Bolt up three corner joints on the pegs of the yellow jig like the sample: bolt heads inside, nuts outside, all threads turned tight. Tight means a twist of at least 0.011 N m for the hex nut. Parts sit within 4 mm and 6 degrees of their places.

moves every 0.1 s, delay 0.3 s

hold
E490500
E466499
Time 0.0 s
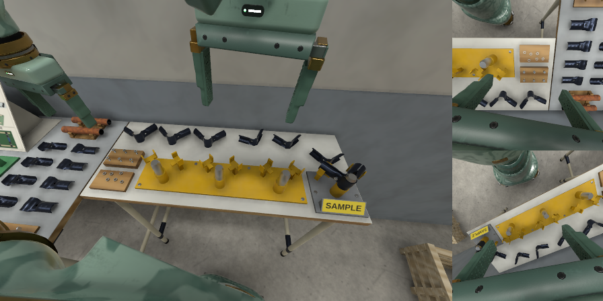C550 R507534303499600500405499533110e573487273 L412561328500600500405500532110e369536279 E518550

E441499
E428499
E440499
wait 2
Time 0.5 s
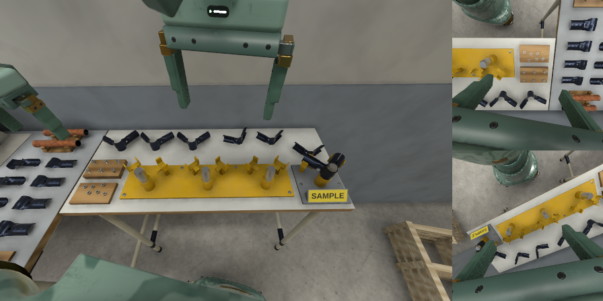C550 R496534303499600500402499518110e566487283 L398561314500600500402500518110e363536258 E510550

hold
hold
hold
hold
hold
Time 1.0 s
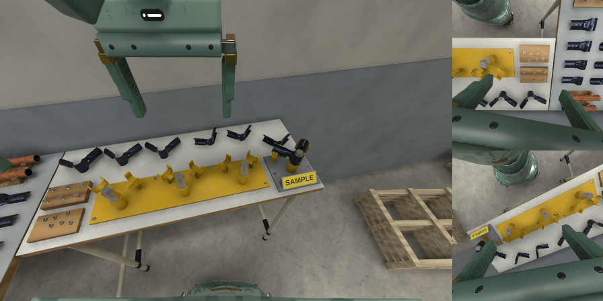C549 R485534302499600500400499501110e556487294 L386561295500600500400500501110e361536235 E500550

R508500501
R518500503
R531499505 L501499499
R542499507
R550499509
R553500509
R554500510
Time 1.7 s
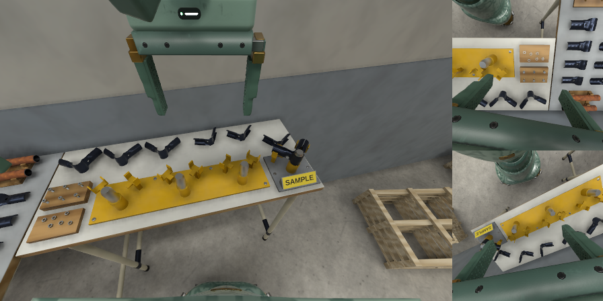C549 R494534303499600500400499501110e564487294 L386561295500600500400500501110e361536235 E500550

R554499510
R554499510
R554499509
R554499509
R553499510
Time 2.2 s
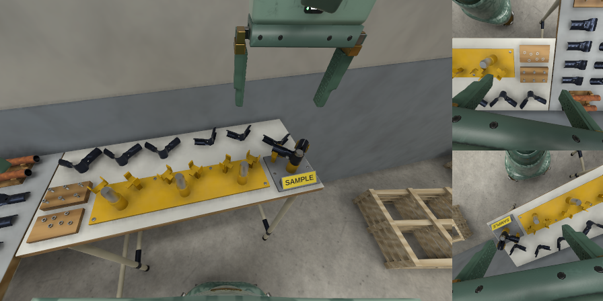C549 R523534309498600500400498501110e589490289 L386561295500600500400500501110e361536235 E500550

R551499510
R546499509
R536499507
R523499504
R511499502
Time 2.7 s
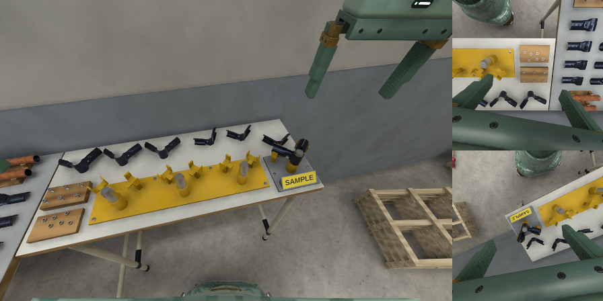C549 R551534314498600500400498501110e610494277 L386561295500600500400500501110e361536235 E500550

hold
hold
hold
hold
L501500501
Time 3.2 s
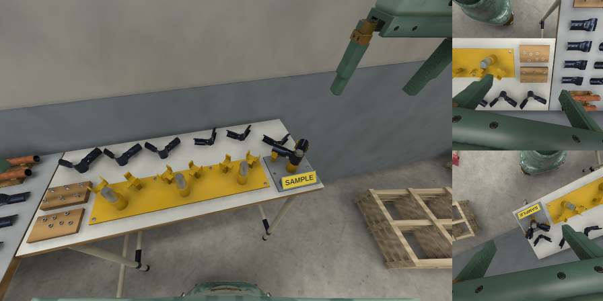C549 R559534315499600500400499501110e615496272 L386561295500600500400500501110e361536235 E500550

L503501502501500499500
L504502502501501497500
L506502503502501496500
L508503505503501496500
L511504508504501495500
L513504510505502494500e501506502
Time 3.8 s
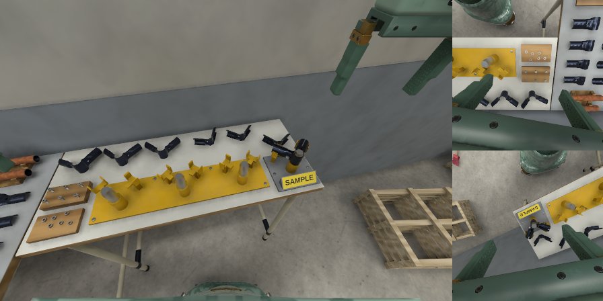C549 R559534315499600500400499501110e615496272 L387561296502600500400502502110e361536235 E500550

Re501502500 L514504513507503494500e501509503
L516503517508504493500e501509504
L518502520510505492500e501507504
L519502523512505493500e501508504
L521500527515506493500e501509504
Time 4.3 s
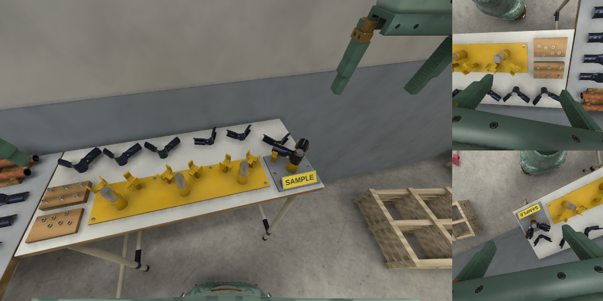C549 R559533315499600501400499501110e615496272 L393563301512599508401511505110e361538236 E500550

L523497531517508493500e502509508
L524494535519509494500e502510510
L525490538522510495500e502509510
L526486539525511497500e502509510
L528480540527512498500e503509514
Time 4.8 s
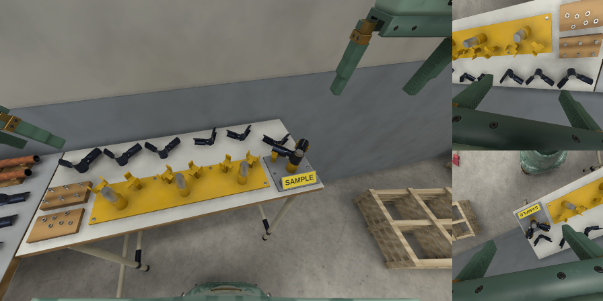C549 R559534315499600500400499501110e615496272 L404564315527592528405521521110e361542239 E500550

L530475539529513500500e503507515
L532470538532514502500e503504515
L533465534534515503500e503500514
L534460529535515505500e503497514
L536457523536515507500e503494515
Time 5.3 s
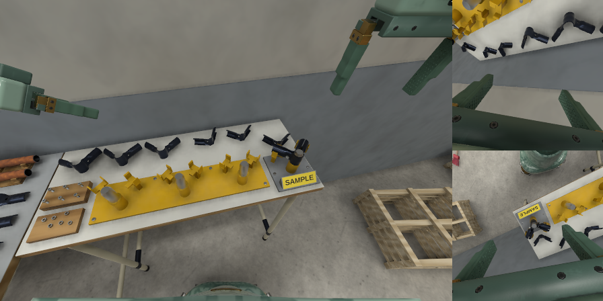C549 R559534315499600500400499501110e615496272 L419556336540570559413509549110e363545246 E500550

L537456516537515508500e503492514
L538455509538515509500e504491515
L538455501537514510500e503489513
L538456494537514510500e503487513
L537460487537514510500e503486511
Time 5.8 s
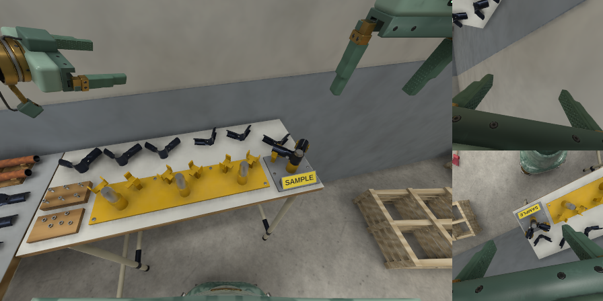C549 R559534315499600500400499501110e615496272 L438535350555530578432463563110e365544255 E500550

L535464481536513510500e503485509
L533468476534512510500e504484509
L530474473532512509500
L528479471530512509500
L524484471528511508500e502486505
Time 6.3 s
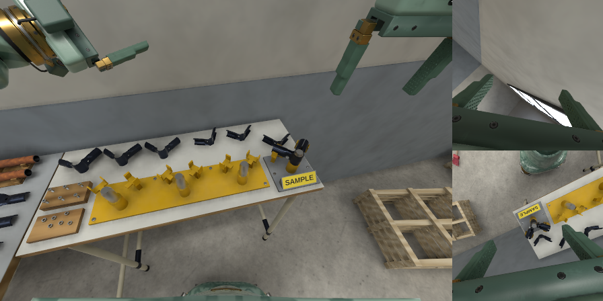C549 R559534315499600500400499501110e615497272 L458513347573490568457416534110e367537261 E500550

L520488471525510507500e502485503
L517491471523509506500e501487502
L514494473520509505500e502487502
L511497476517508504500e501490502
L508498480514506503500e501491501
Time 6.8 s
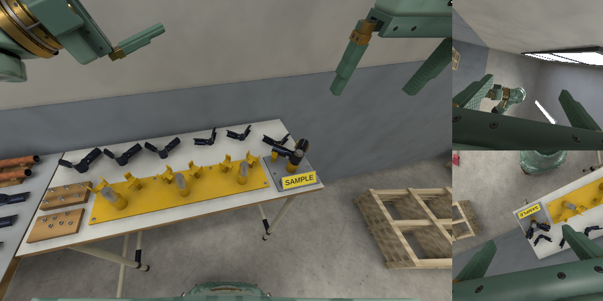C549 R559534315499600500400499501110e615497272 L472502332588473540475404490110e368529265 E500550

Re499499500 L506500483512505503500e501492500
L504499487509505502500e500492499
L503500491506503502500
L502499495504502501500
hold
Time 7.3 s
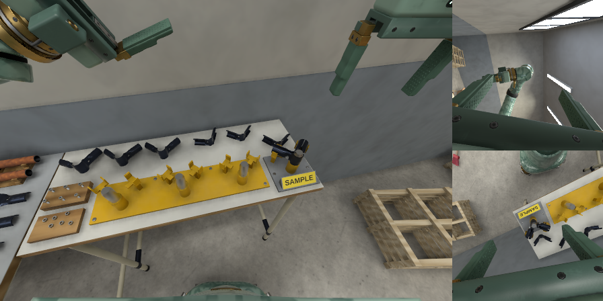C549 R559534315499600500400499501110e615496272 L478501320594470519479409463110e369524265 E500550

L500500499500500500500
hold
hold
R500500499
R500506500499500500500e500508503 L500505500e499516504
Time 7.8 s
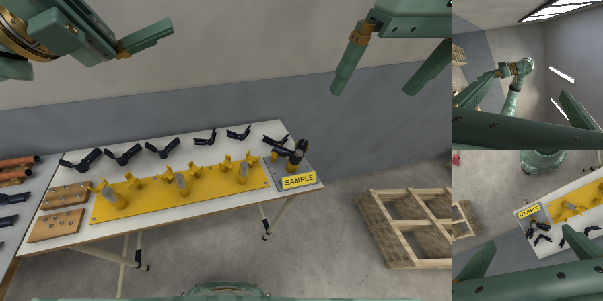C549 R559534315499600500400499501110e615496272 L479501317595471514479411458110e369523265 E500550

R500514501e501518506 L500514501e499535508
R500522502e503526508 L500523503499500500500e499546509
R500525501e504528508 L500526502e499546508
R501523500e504527507 L500523500e500540507
R500519499e503524506 L500519498e500535506
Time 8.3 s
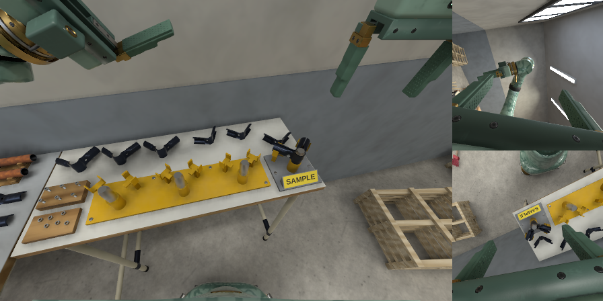C549 R559534314499600500400499501110e615496272 L479501316595471515479411459110e369526265 E500550

R500515498e502522505 L500516497e500532506
R500509498e501517504 L500510497501500501500e501527507
R500502498501500500500e500508502 L500501498e501515505
Le501504502
hold
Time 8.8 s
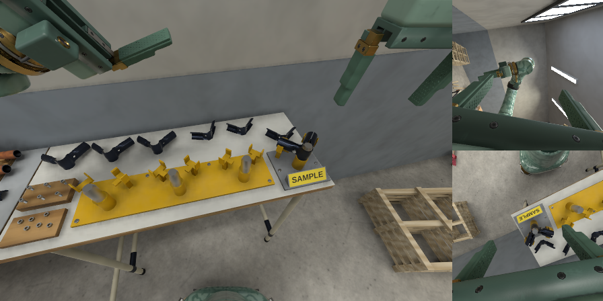C549 R560534309499600500400499501110e617499271 L478502311595471515479411459110e368536264 E500550

hold
hold
R500505505500502500460 L499506500505504502460
R500510510500504499460 L497513498512509504460
R499518518500508499460 L494524499520516508460
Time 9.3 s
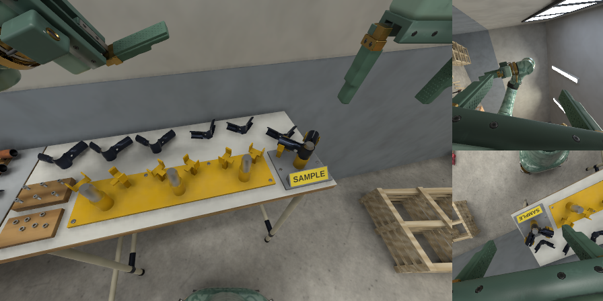C549 R559533309499600500400499501110e617500270 L478500311595471515480411458110e369539265 E500550

R499525525501511499462 L492533500528522512476
R499530529502512499500 L490540500533526514500e519502531
R499532531502513498500 L488543500535528515500e523497534
R499532532502514498500 L486544501536529515500e526492535
R499532532502514498500 L486544503536528515500
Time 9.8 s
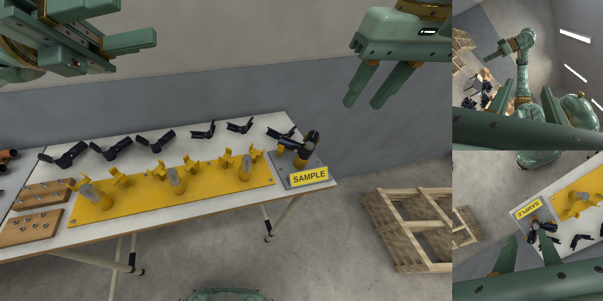C549 R559542318501600501401500514034e616503275 L476512310597485481476427436046e372542270 E500550

R499533532502514499500 L485545504536528516500
R499532532502514499500 L484545506536528516500
R499532532502514498500 L481545512536528515500
R499532532503514498500 L478544518535527515500e516471512
R499533532503514498500 L475544525535527515500e513470508
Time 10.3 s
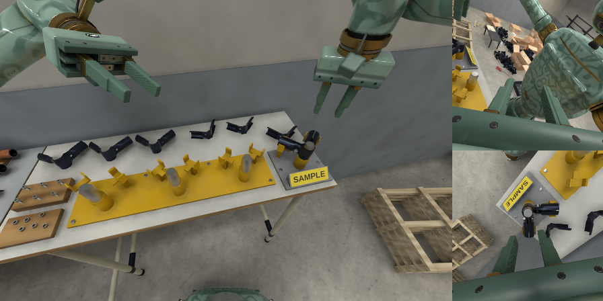C549 R559560335504600502408503540034e610511285 L468536312572537442451469419046e385538287 E500550

R499532531502513499500 L472544531534526515500
R498533529502511499500 L471544535534526514500
R498534527502509499500 L471543537534526514500
R497533521502506499500 L473542537532524513500
R497530515 L476541535528521512500
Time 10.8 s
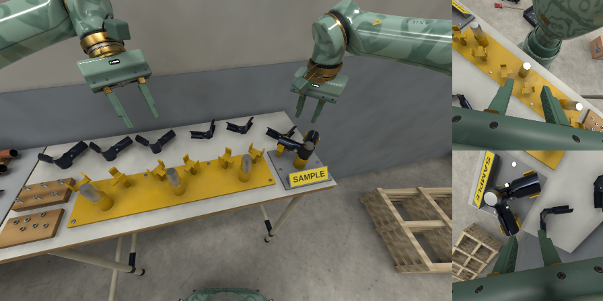C549 R558578353508600503421505562034e601520295 L455560325529585457419498442046e393525293 E500550

R498523510501501500500 L481542531521516509500
R499516506 L487540525514510505500
R499507503 L493532517507504502500
L497521509
L500510504
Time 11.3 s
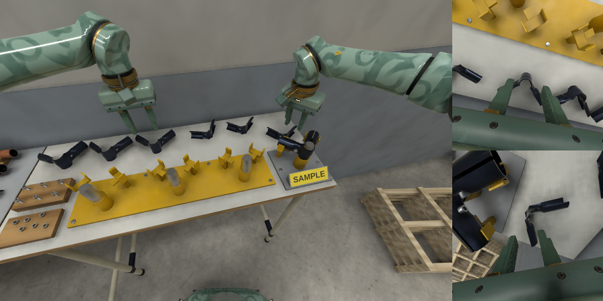C549 R557594362510599503427505568034e593530301 L443583343502600496403500476046e392527292 E500550

hold
hold
hold
hold
hold
L500499499
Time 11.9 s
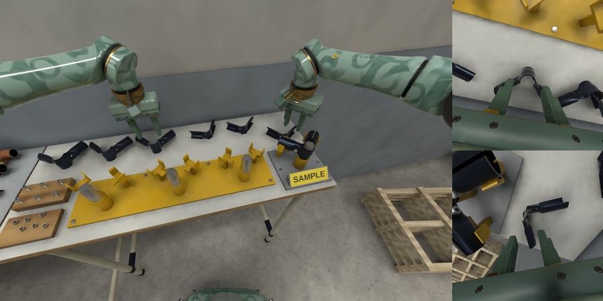C549 R557595362510599504426505568034e592531301 L442591347501600500402500478046e392532293 E500550

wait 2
R500507500 L500508497500501500500
R501515500501500500500 L500517496
R500522500 L500523497501501500500
R500524499 L500524498
R500519499 L500519498
R500511499 L500512499
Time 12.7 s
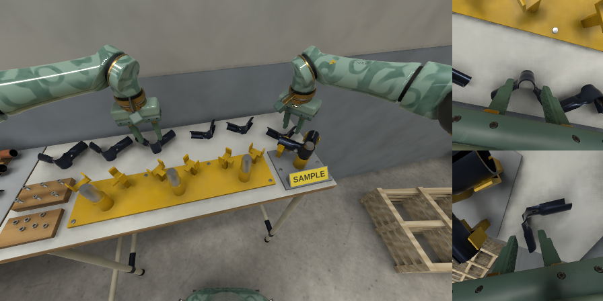C549 R558599363510599504426504568034e592533301 L442596346501600500402501479046e392533293 E500550

R500505500
L500501499
hold
R500499499500500500492 L500500500500500500492
hold
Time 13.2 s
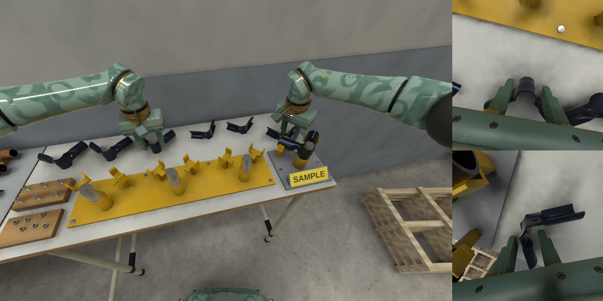C549 R557607363510599504426504568034e591538301 L442603345501600501402501479046e392538293 E500550

R500499499500500500492 L500499499500500500492
L500499499
R500499500500500500492 L500499499500500500492
hold
R500499499500500500494
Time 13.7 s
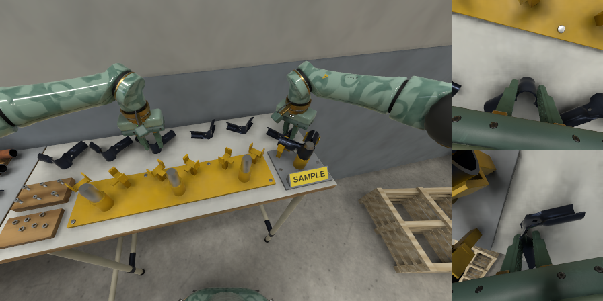C549 R557607363510599504426504568018e591538301 L442603345501600501402501479032e392538293 E500550

hold
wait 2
R500495500 L500495500
R500490500 L500489500
R498480498501499500500 L500479500
R495470495501498500500 L500469499501500501500
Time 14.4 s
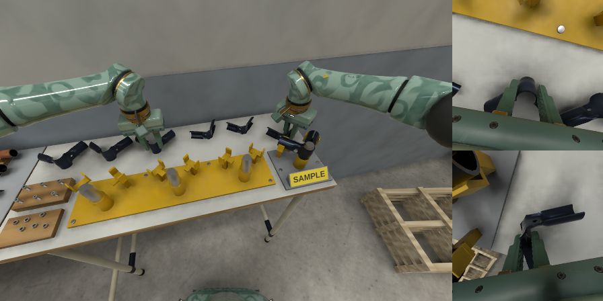C549 R557607363510599504426504568014e591538301 L442603345501600500402501479032e392538293 E500550

R489461491501496500500 L500460499502500501500
R484458487501495500500 L501454497503500501500
R477461482502494500500 L502457490503500501500
R472467478502494501500 L504465481503500501500
R466478473501495501500e497491500 L506478472503500500500
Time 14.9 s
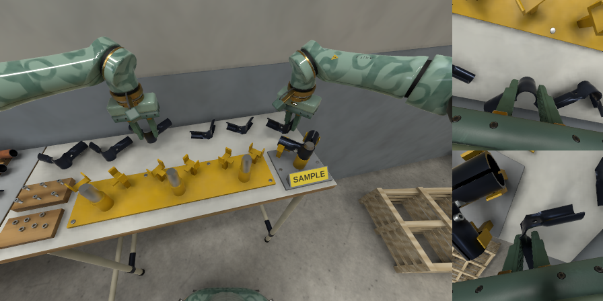C549 R554592360510599507424503564014e593530300 L442588345500600502402500479032e391531292 E500550

R461489470500497501500 L508489466502500500500
R458496467500497500500 L506495471
R459498467501497500500 L504498480501500500500
R461499469501498501500 L502500489
R465499472500498501500 L501500496
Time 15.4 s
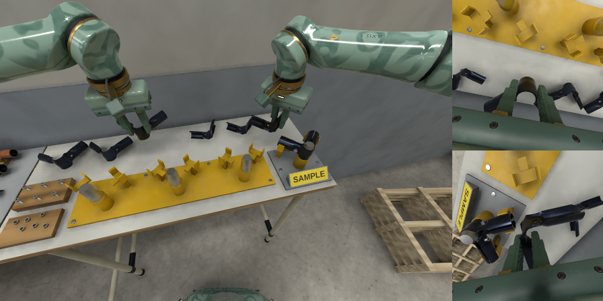C549 R536580347508599510418501558014e592522300 L445575333499600508402500479032e386523287 E500550

R474500479
R483500487500499501500
R492499493
hold
R500499499
